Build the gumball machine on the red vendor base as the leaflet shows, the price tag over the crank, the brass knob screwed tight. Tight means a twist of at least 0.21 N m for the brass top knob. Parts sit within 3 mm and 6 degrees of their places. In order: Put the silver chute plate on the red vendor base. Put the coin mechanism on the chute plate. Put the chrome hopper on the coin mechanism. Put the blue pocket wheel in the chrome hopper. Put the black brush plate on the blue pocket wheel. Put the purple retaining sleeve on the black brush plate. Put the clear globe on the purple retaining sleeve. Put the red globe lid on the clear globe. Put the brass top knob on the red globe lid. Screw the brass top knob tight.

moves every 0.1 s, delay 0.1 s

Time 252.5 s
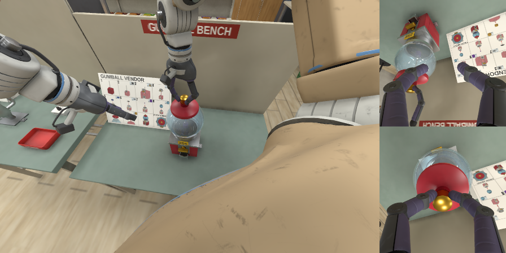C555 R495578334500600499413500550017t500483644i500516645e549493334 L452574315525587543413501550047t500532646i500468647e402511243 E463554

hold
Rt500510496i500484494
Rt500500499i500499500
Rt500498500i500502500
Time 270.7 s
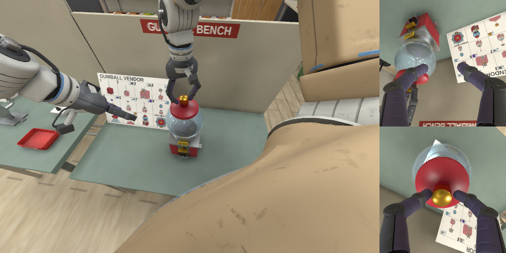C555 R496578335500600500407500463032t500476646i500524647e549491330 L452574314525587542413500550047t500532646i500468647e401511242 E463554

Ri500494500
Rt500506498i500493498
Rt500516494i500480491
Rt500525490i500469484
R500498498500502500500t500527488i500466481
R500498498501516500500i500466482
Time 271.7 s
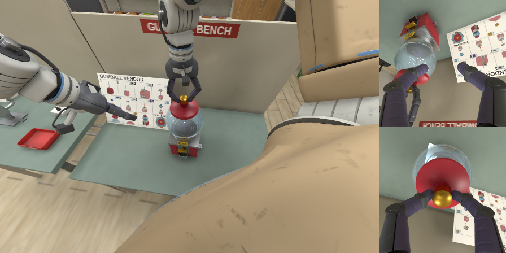C555 R496578335501600500400501490024t500479646i500519646e549492331 L452574314525587542413500550047t500532646i500468647e401511242 E463554

hold
R500498501501517500500e498500499
R500498500501531500500
R500498501501525500500
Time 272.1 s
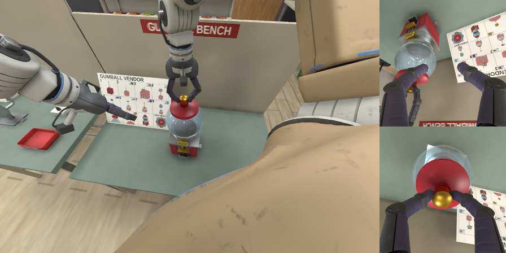C555 R496578335501600500400501500023t500479645i500519646e549492332 L452574315525587542413500550047t500532646i500468647e401511242 E463554

hold
hold
hold
R502498504501517501500
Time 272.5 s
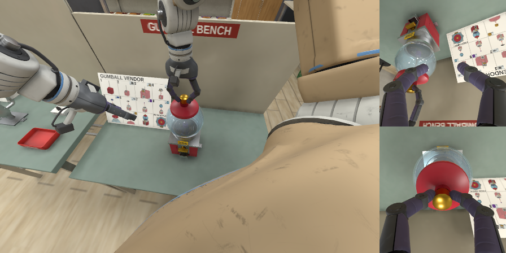C555 R496578335501600500402501521021t500481645i500518646e549492333 L452573315525587543413500550047t500532646i500468647e402511243 E463554

R502498504501531501500
R502498505501524500500t500522490i500467482
hold
R505498507501503500500
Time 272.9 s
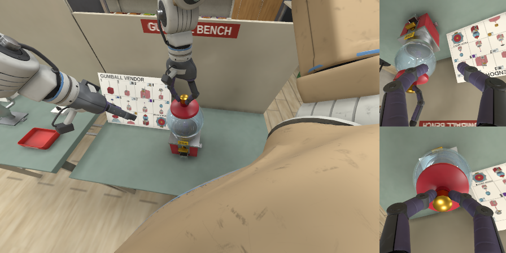C555 R495578334500600499412500548016t500483644i500516646e549494334 L452574315525587543413501550047t500532646i500468647e402511243 E463554

hold
R506498507501504500500
R506498507501518499500e499498499
R506498507501530499500e499499500
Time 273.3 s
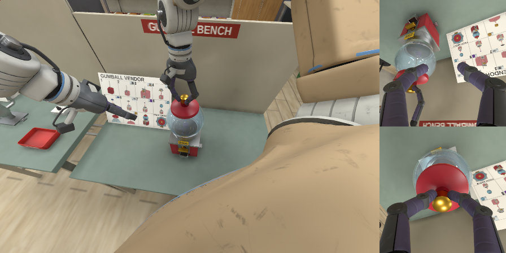C555 R495578334500600499414500550016t500483644i500515645e550494334 L452574315525587543413501550047t500532646i500468647e402511243 E463554

R507498507502524499500
hold
hold
R511497507501502500500
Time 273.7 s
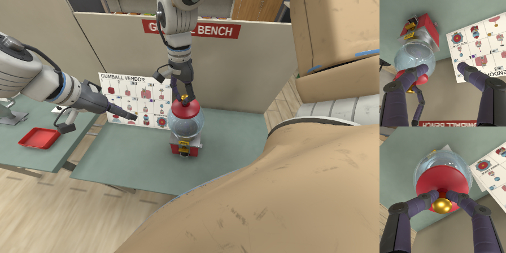C555 R495578334500600499431500572010t500486643i500513645e550494334 L453574315525587543413501550047t500532646i500468647e404511243 E463554

hold
R503499500500500500500
hold
Rt500517492i500473484
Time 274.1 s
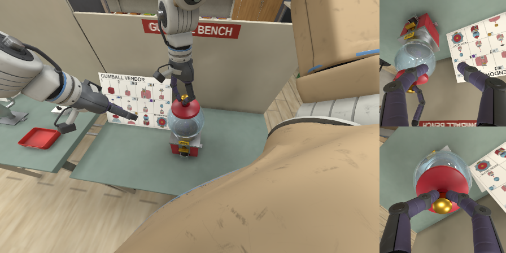C555 R495578334499600499431500572005t500489642i500510644e550495335 L453574315525587543413501550047t500532646i500468647e404511243 E463554

Ri500476486
hold
Rt500515493i500476486
Rt500508496i500484491
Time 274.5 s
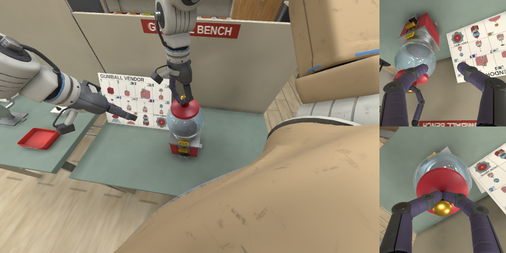C555 R494578333498600499431500572000t500492642i500505642e549495334 L453574315525587543413501550047t500532646i500468647e402511242 E463554

Rt500492502i500504501
Rt500479504i500522504
Rt500477504i500526504
Rt500480502i500527503
Rt500492500i500515501
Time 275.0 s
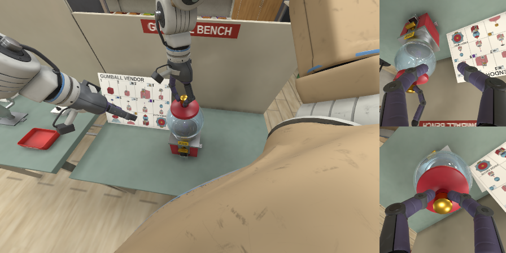C555 R494578333499600499431500573029t500475646i500521646e549494333 L452574314525587542413500550047t500532646i500468647e402511242 E463554

Rt500499500i500504500
Ri500498500
R502498500
R506497504501500499500
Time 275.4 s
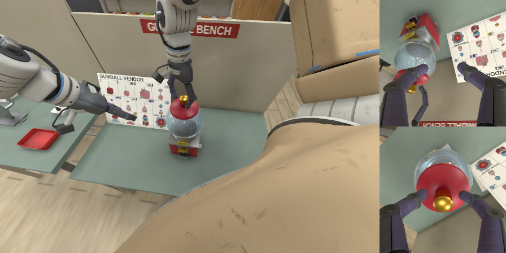C555 R494578333499600499431500572049t500468646i500533646e548494333 L452574314525587542413500550047t500532646i500468647e401511242 E463554

R509497506
R509497505501498499500
R506498503501482499500
R502498500501461499500e498495496
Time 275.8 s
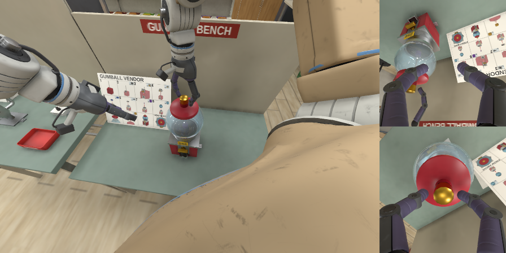C555 R497578336500600500430500572047t500469646i500532647e550494333 L452574314525587542413500550047t500532646i500468647e401511242 E463554

R500498498500450500500
R500498498500446500500
R500499498500446500500e496494495
R500499498500446499500
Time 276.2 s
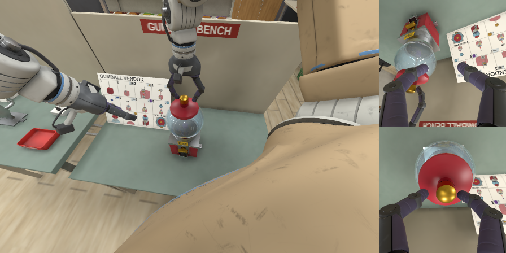C555 R498577337500600500401500513047t500469646i500532647e551492332 L452574314525587542413500550047t500532646i500468647e401511242 E463554

R500499498500447499500
R500499499500447500500
R500498499500465500500
R500498498500485500500
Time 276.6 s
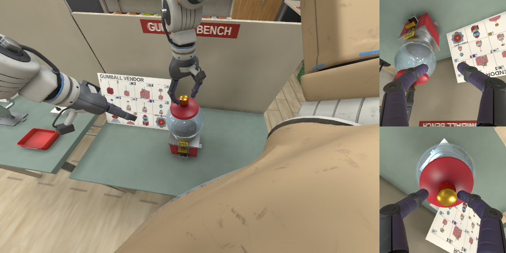C555 R498578337501600501421501439047t500469646i500531647e550490330 L452574314525587542413500550047t500532646i500468647e401511242 E463554

hold
hold
R498498496t500503500i500497500e495498497
R496498494i500495499
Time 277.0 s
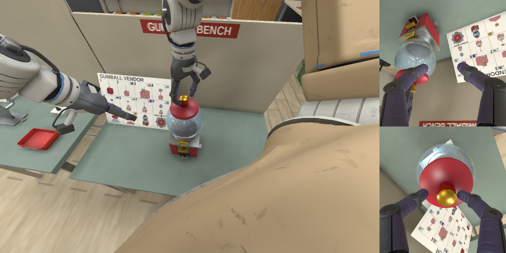C555 R498578337501600501430501429047t500469646i500531647e550490330 L452574314525587542413500550047t500532646i500468647e401511242 E463554

R497498495t500511497i500483496
Rt500503499i500495499
Rt500510498i500486497
R500499499t500496502i500506502
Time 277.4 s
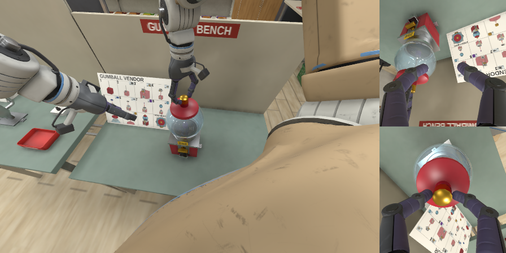C555 R497577335501600501430501429029t500476644i500522645e549489329 L452574314525587542413500550047t500532646i500468647e401511242 E463554

Ri500507503
Rt500494501i500508502
Rt500498501i500504501
Rt500499500i500500499
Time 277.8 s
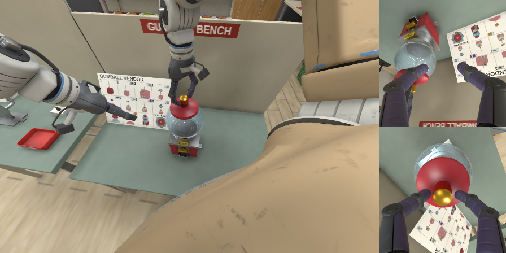C555 R497577335501600501430501429040t500472646i500528647e549489329 L452574314525587542413500550047t500532646i500468647e401511242 E463554

Rt500501500
hold
Rt500506500i500495500
hold
Rt500505500
Rt500506500i500495500
R499499498t500501500i500495500
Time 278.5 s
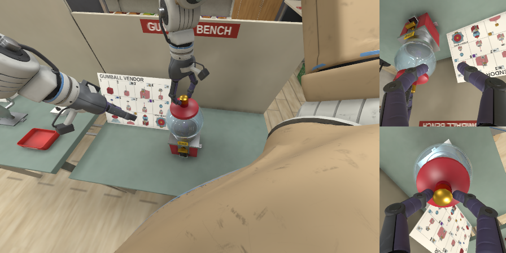C555 R497577335501600501430501429030t500477646i500523647e549489329 L452574314525587542413500550047t500532646i500468647e401511242 E463554

Rt500502499i500499500
Rt500511496i500486495
Rt500521492i500474489
Rt500527488i500466483
hold
Rt500526488i500466483
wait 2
R499498498500504500500
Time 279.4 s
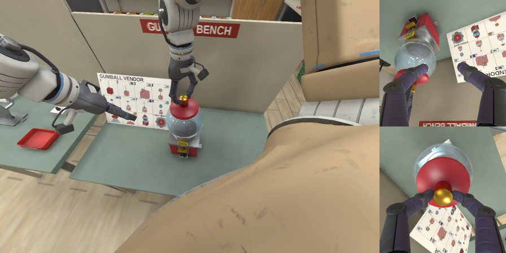C555 R496578335501600501430501429025t500479646i500520646e549489329 L452574314525587542413500550047t500532646i500468647e401511242 E463554

R499498498500507500500
R500498498500505500500
hold
hold
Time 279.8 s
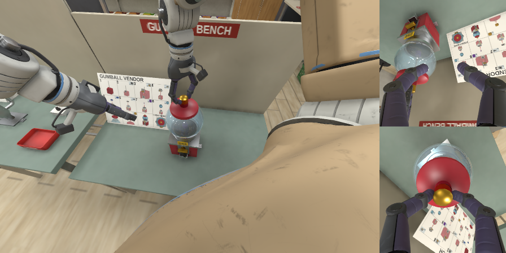C555 R497578335501600500426501433025t500479646i500520646e549489329 L452574314525587542413500550047t500532646i500468647e401511241 E463554

R499498498500505500500
R499498498500508500500
R500498498501507500500
hold
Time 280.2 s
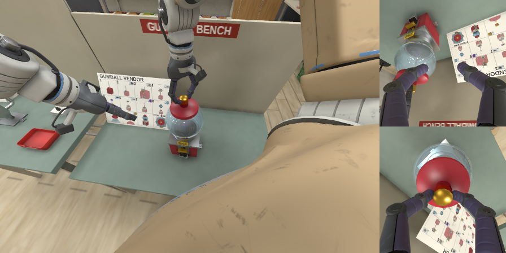C555 R496578335501600500422501438025t500479646i500520646e549490329 L452574314525587542413500550047t500532646i500468647e401511241 E463554

hold
Rt500520492i500473488
Rt500507498i500490497
Rt500499500i500501500
R499498498500501500500t500497500i500503500
Rt500495500i500505500
Rt500491499i500509500
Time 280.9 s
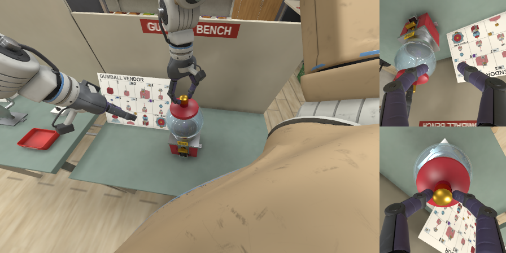C555 R496577335501600501421501439031t500476646i500523646e549489329 L452574314525587542413500550047t500532646i500468647e401511242 E463554

Ri500507500
Rt500496500
R501497498
R501486498
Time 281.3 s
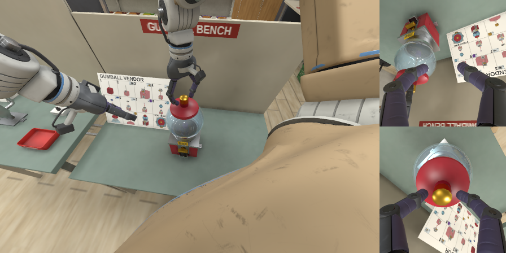C555 R496577335501600501421501439045t500468646i500530646e549489329 L452574314525587542413500550047t500532646i500468647e401511242 E463554

R502475497
R511472490
R522476481
R532481473e531490491
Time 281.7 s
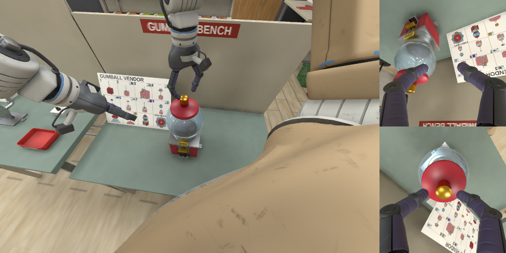C555 R500568333500600501421501439045t500469646i500530646e553486326 L452574314525587542413501550047t500532646i500468647e402511242 E463554

R538486469e537493491
R538489469e537497491
R534491472e533501492
R527493476e526501493
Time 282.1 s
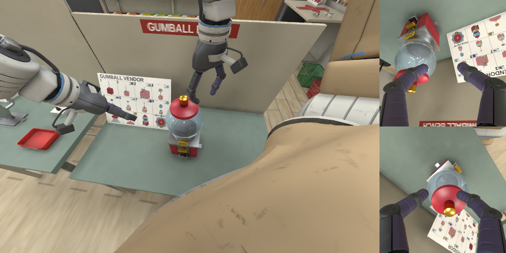C555 R515563321500600502421501439045t500469646i500530646e568483323 L452574314525587542413500550047t500532646i500468647e401511242 E463554

R520495482
R511496489
hold
hold
